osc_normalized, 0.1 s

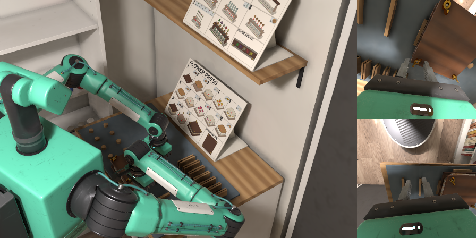R 387 -59 127, 0 1 -100, 17 99 1, 30. L 580 9 85, 0 0 -100, 11 99 0, 39. Base. Camera -385 -789 1366, 62 45 -64, 59 -81 0

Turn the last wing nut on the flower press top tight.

[0.000, 0.000, 0.000, 0.000, 0.000, 0.000, 0.45, 0.002, 0.003, -0.003, 0.000, 0.003, 0.296, 0.29, 0.000, 0.000, 0.000]
